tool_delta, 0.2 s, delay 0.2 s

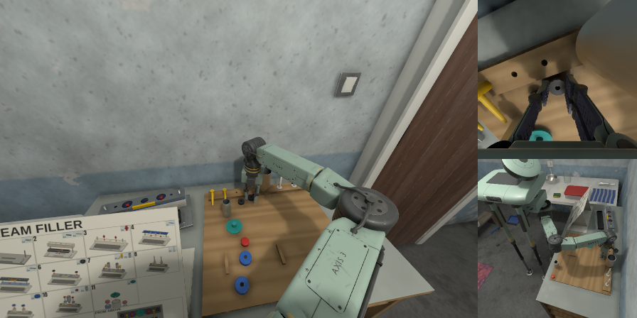R 55 545 520, 0 100 -1, 98 0 -20, 27. Base. Head -9 34. Camera 1361, 0 55 83, 100 0 0

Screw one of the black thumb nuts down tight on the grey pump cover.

R493476460500500491492 B500500500
